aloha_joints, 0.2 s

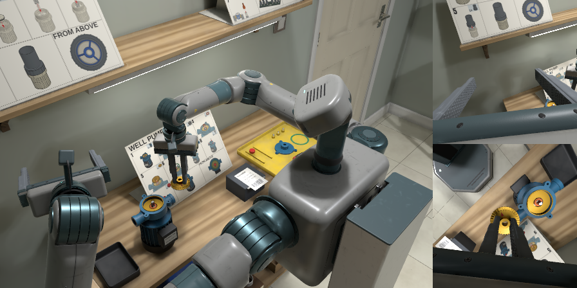R joints 95 2 -81 98 -83 99 -33, 491 116 1070, -2 0 -100, 77 63 -1, 21. L joints 14 75 61 129 -82 89 20, 411 480 1396, 92 -26 -28, -28 -96 -3, 128. Torso joints 722. Base. Camera -288 668 1939, 58 -54 -61, -68 -73 -1
[0.245, 1.311, 1.064, 2.253, -1.426, 1.553, 0.347, 1.00, 1.652, 0.030, -1.411, 1.702, -1.455, 1.721, -0.568, 0.17, 0.722, 0.000, 0.000, 0.000]

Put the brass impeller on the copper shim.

[0.246, 1.310, 1.064, 2.252, -1.426, 1.553, 0.346, 1.00, 1.630, -0.106, -1.438, 1.479, -1.518, 1.702, -0.952, 0.11, 0.722, 0.000, 0.000, 0.000]
